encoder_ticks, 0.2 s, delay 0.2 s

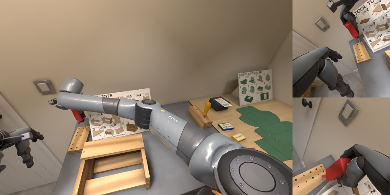R joints 77 18 -60 57 45 -66 49, 762 29 223, 3 0 -100, 99 13 3, 34, tips 7 20 122, 26 71 125, 6 72 124, -14 43 56. L joints 51 77 -51 130 53 -72 65, 558 189 245, 0 1 -100, -100 6 0, 96, tips 16 11 122, 29 -104 124, 6 -104 124, -18 -105 121. Torso joints 754. Base. Head -32 34. Camera 126 -47 648, 70 -44 -56, -53 -85 0
2922,2248,1363,2692,2560,1302,2603,34,7,20,122,26,71,125,6,72,124,-14,43,56,2626,2925,1472,3525,2649,1224,2782,96,16,11,122,29,-104,124,6,-104,124,-18,-105,121,754,0,0,2048,1682,2435

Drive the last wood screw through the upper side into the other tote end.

2920,2248,1363,2694,2558,1303,2604,20,15,60,107,24,49,117,6,52,115,-13,43,57,2626,2926,1473,3526,2649,1223,2783,96,17,11,123,28,-104,125,6,-105,124,-18,-105,121,754,0,0,2048,1682,2435
